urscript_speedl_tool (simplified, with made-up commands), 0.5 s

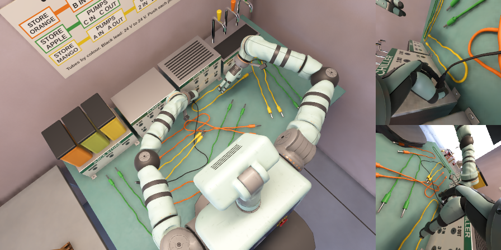R 87 957 591, -8 99 8, -77 -1 -64, 81, tips 13 -10 103, 18 89 104, 3 90 105. L -98 1065 587, -24 93 30, -79 0 -62, 0, tips 19 -30 90, 15 -48 93, 5 -37 54. Base. Camera 1104, -10 92 39, 99 10 0

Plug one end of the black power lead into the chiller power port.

right: speedl(in_tool([0.000, 0.000, 0.000, 0.00, 0.00, 0.00]), a=5)
right: rq_move(0)
right: set_thumb([0.000, 0.000, 0.000])
right: set_index([0.000, 0.000, 0.000])
right: set_middle([0.000, 0.000, 0.000])
left: speedl(in_tool([-0.008, 0.002, 0.001, 0.00, -0.02, 0.01]), a=5)
left: rq_move(255)
left: set_thumb([0.001, -0.002, -0.002])
left: set_index([0.000, 0.002, -0.002])
left: set_middle([0.000, 0.000, 0.000])
set_base([0.000, 0.000, -0.002])
